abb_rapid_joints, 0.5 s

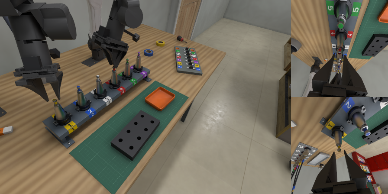R joints 40 7 88 79 116 77, 326 -125 157, 35 -28 -90, 62 78 0, 26. L joints 27 11 82 79 65 -74, 347 114 158, -9 -43 -90, 97 -23 1, 26. Camera 686 -269 472, -32 65 -69, 85 52 9
T_ROB_R: MoveAbsJ [39.8,7.1,88.0,79.3,115.9,76.8], vmax, fine, tool0;
T_ROB_R: g_MoveTo 26.4;
T_ROB_L: MoveAbsJ [27.2,11.5,82.5,78.9,64.8,-74.3], vmax, fine, tool0;
T_ROB_L: g_MoveTo 26.4;

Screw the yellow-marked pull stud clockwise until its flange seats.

T_ROB_R: MoveAbsJ [39.9,-5.6,94.2,76.9,112.7,56.6], vmax, fine, tool0;
T_ROB_L: MoveAbsJ [27.2,-0.4,89.3,76.1,68.8,-53.6], vmax, fine, tool0;
